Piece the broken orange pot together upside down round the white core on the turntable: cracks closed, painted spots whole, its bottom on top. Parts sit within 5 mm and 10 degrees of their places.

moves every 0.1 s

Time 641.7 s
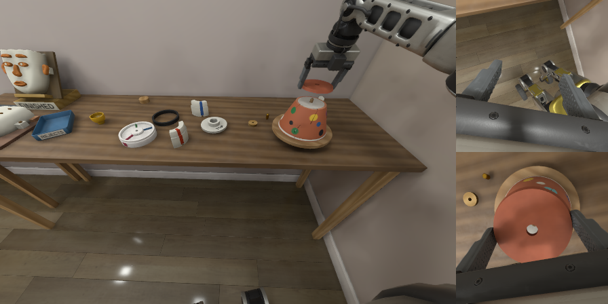C544 R578555387501596526600500497102e593516303 L438510273537585537584486448080e374514226 E490544

hold
hold
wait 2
R500500500
R500501500
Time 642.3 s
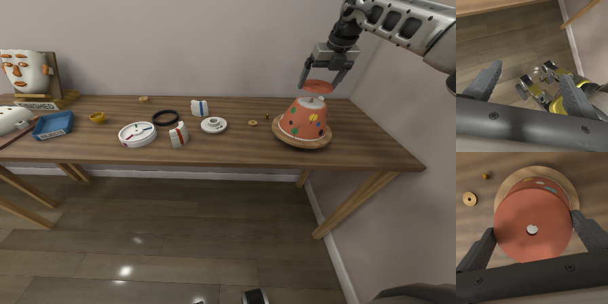C544 R578555387501596526600500497102e593516303 L438510273537585537584486448080e374514226 E490544

R500501499
R500503498
R500504498500499500500
R500505499
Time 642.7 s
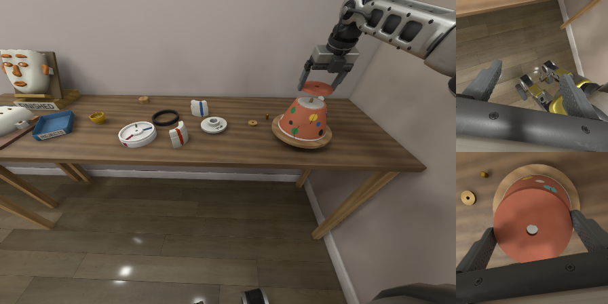C544 R578557386501596526600500498102e594516303 L438510273537585537584486448080e374514226 E490544

R500505499
hold
hold
hold
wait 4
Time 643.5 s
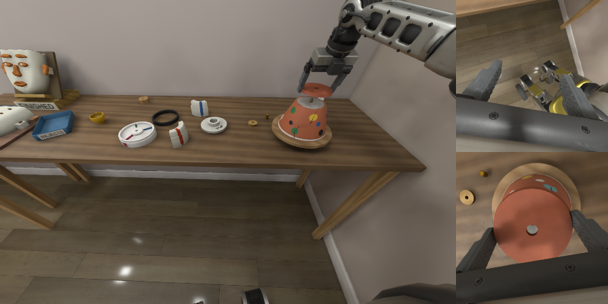C544 R578558386501596526600500498102e594517302 L438510273537585537584486448080e374514226 E490544

R499507501500500501500
R499514501501500501500
R500516500
R501512500
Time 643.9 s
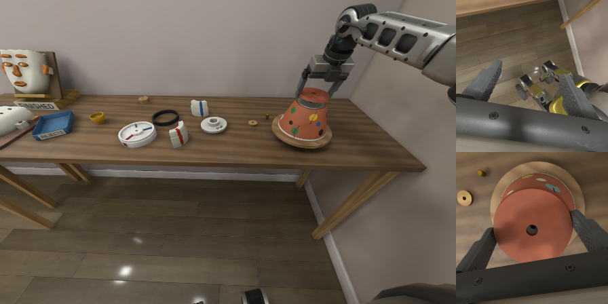C544 R577564386500596527600501498102e596519302 L438510273537585537584486448080e374514226 E490544

R500509500
R500508500
R500507500
R500504500
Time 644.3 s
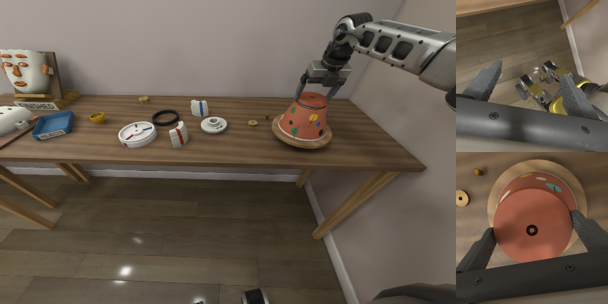C544 R578567386500596527600501498102e596521302 L438510273537585537584486448080e374514226 E490544

hold
hold
R500500500500500500508
hold
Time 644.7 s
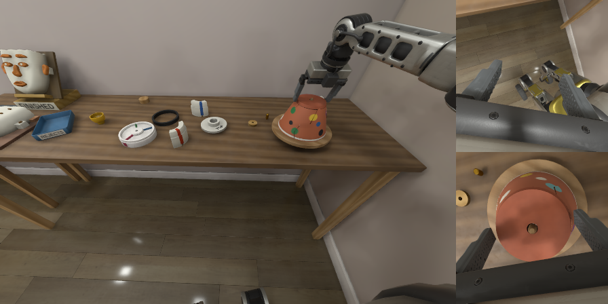C544 R578567386500596527600501498110e596521302 L438510273537585537584486448080e374514226 E490544

hold
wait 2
R500496499
R500491499
R500484500
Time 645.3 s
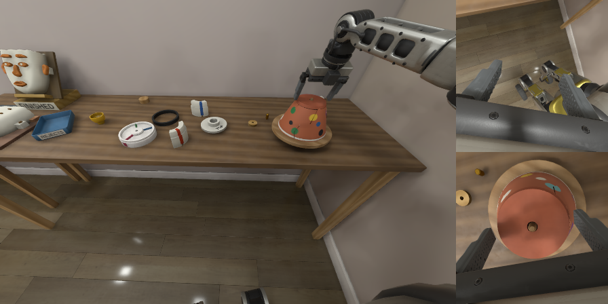C544 R578565386500596527600501498110e596520302 L438510273537585537584486448080e374514226 E490544

R500477500
R500468495
R500461490
R501458488
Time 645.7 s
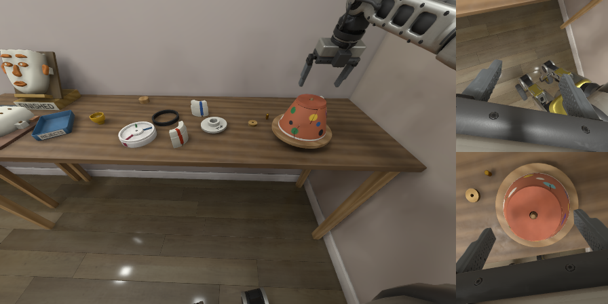C544 R577550384500596527600501498110e596515301 L438510273537585537584486448080e374514226 E490544

R501461489
R500477494
R500493498
R500500500
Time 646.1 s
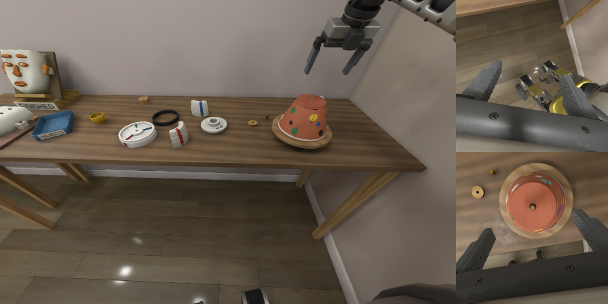C544 R578542381500596527600501498110e596511300 L438510273537585537584486448080e374514226 E490544

hold
hold
hold
hold
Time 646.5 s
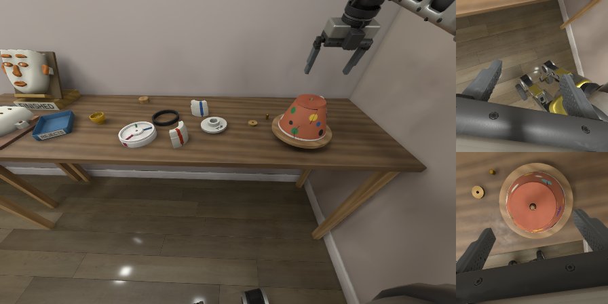C544 R578541381500596527600501498110e596511300 L438510273537585537584486448080e374514226 E490544

hold
hold
hold
hold
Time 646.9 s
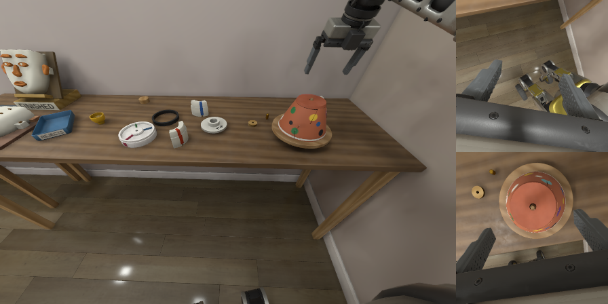C544 R578541381500596527600501498110e596511300 L438510273537585537584486448080e374514226 E490544

done
